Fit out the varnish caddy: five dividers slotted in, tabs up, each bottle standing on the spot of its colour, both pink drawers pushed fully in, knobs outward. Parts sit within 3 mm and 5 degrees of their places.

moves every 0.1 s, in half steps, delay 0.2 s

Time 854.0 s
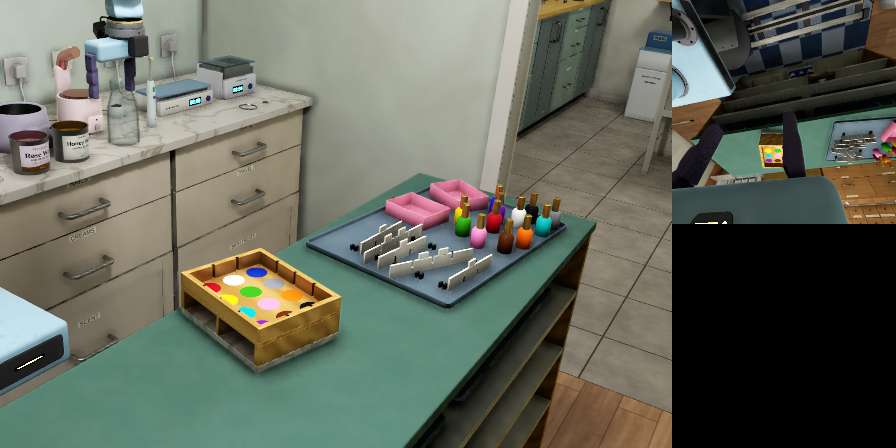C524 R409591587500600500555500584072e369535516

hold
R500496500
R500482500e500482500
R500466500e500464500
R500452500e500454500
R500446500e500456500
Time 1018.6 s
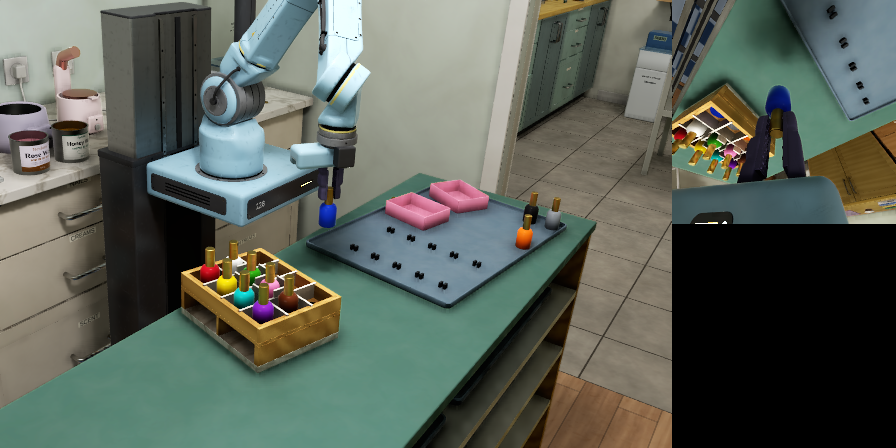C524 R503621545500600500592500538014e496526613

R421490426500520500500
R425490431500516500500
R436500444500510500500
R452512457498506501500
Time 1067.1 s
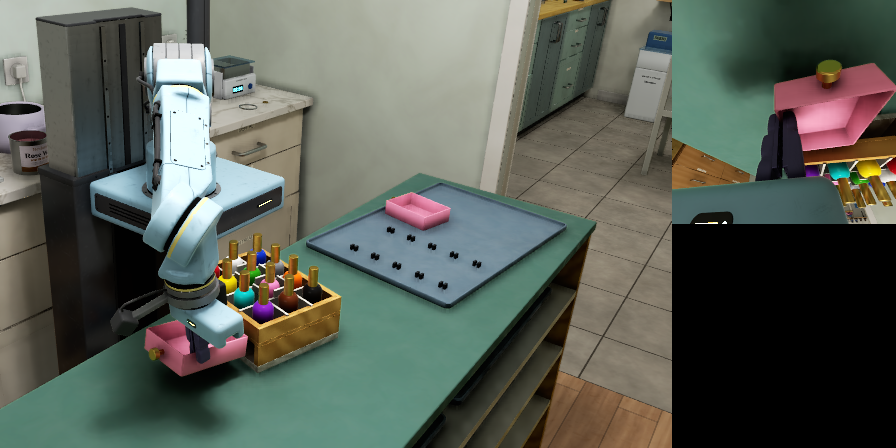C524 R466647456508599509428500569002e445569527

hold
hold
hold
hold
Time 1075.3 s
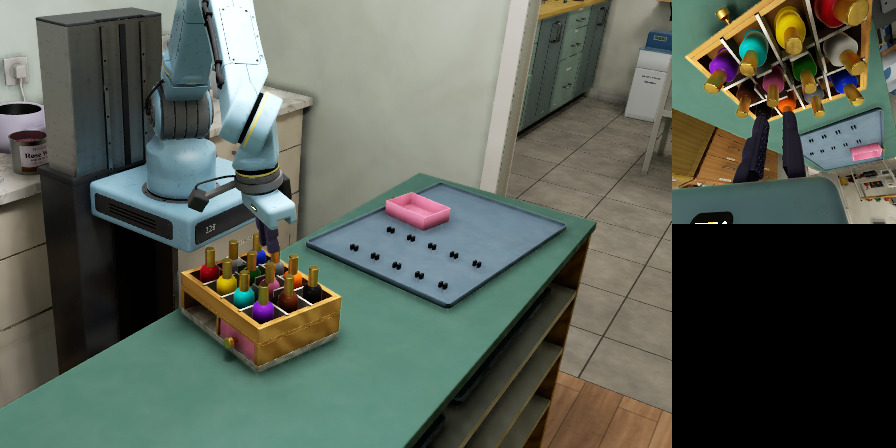C524 R486624507515599507457500590017e452526564

R551508598501532497500
R553510599501534497500
R552510596501534497500
R552510596501532497500
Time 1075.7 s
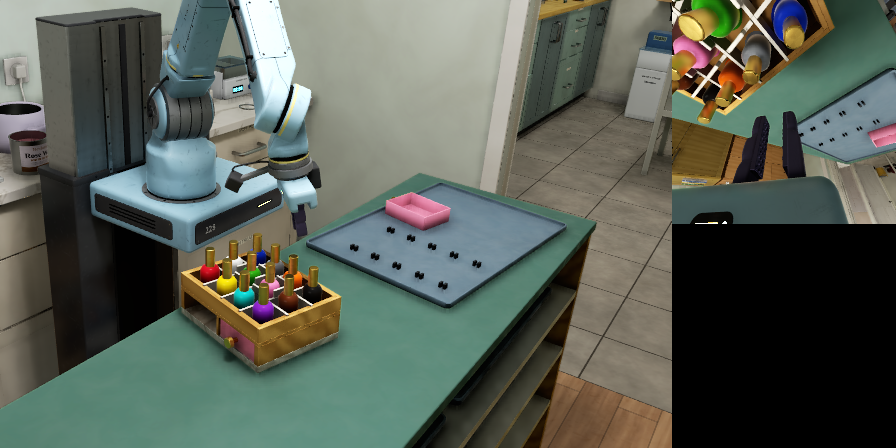C524 R496626526518598504477500597017e456521573

R552510597501532497500
R550508596499532498500
R551510598499534498500
R552508597501534497500
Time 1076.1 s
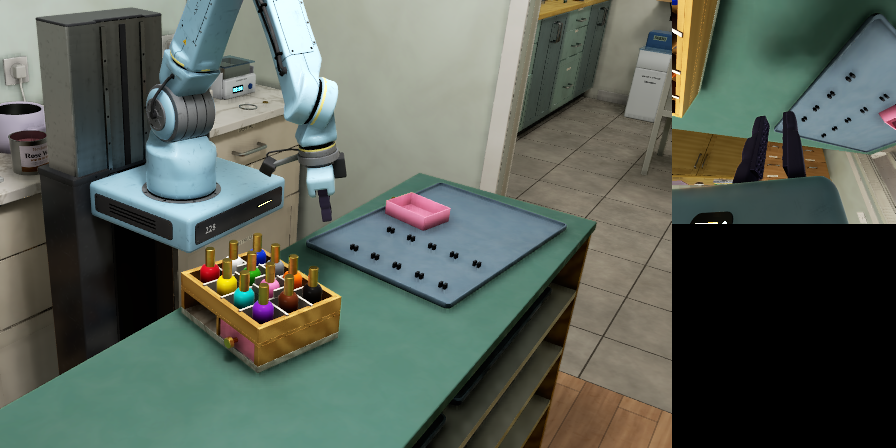C524 R507628546520598500501500600017e460517585

R551510594501532497500
R548510591499530498500
R546510593499532498500
R548508593499532498500e528504560
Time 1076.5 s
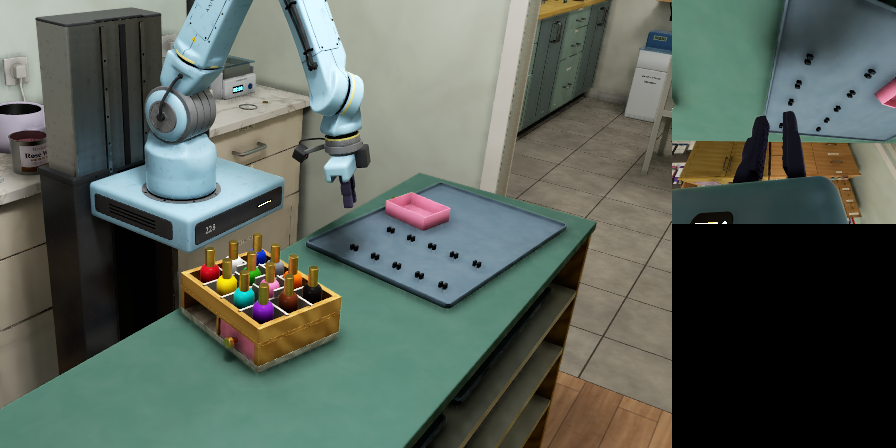C524 R518630567521598494526500597017e467516599

R548510593499530498500e527506556
R551510594501532497500e529510562
R549508594501532497500e530514568
R548508593499532498500e527516573
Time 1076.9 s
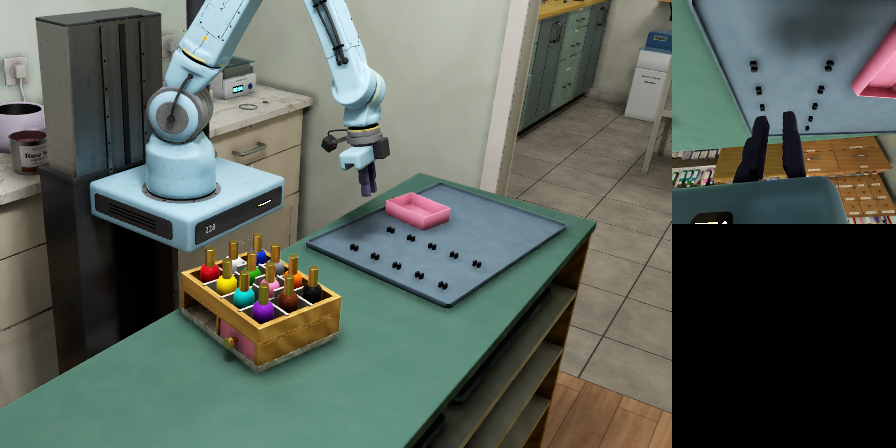C524 R528632587520597489547501588017e473517612

R549510594499530498500e528522579
R550514596499524498500e529528583
R542526582499518498500e532532573
R529544562499512498500
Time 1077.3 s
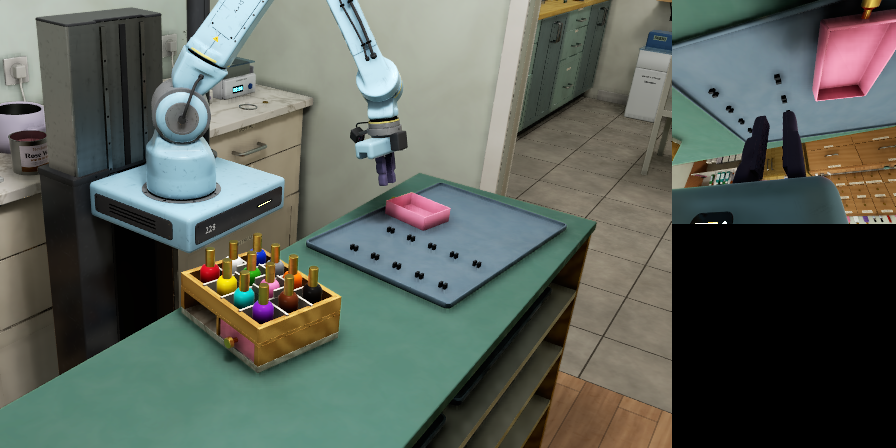C524 R539634607519597484565500576017e480521628

R517548532
R507538512500502500500
R501522502
hold
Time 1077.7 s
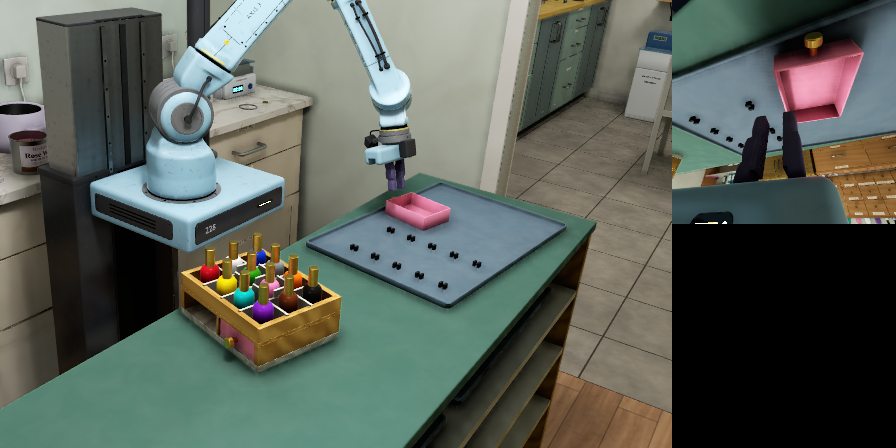C524 R545643618518597482571500571017e487528640

R500502500
hold
hold
R500508500
R501518502
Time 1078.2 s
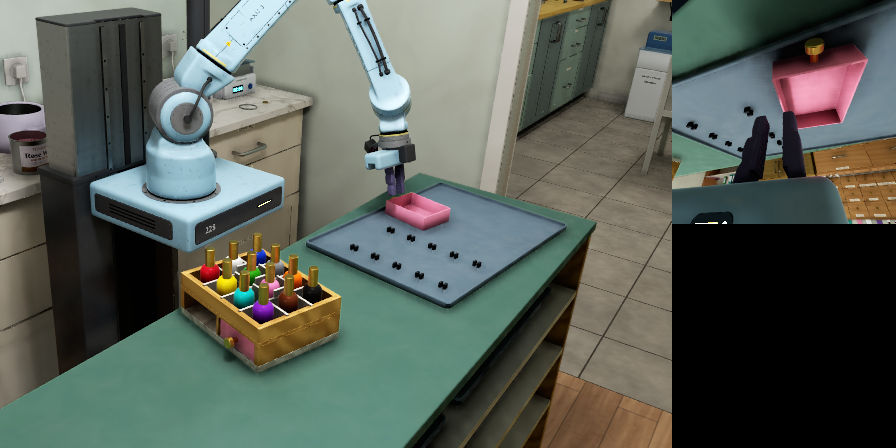C524 R545645619518597482571500570017e489530641

R501528502
R498534501500502500500
R497532499
R497526499
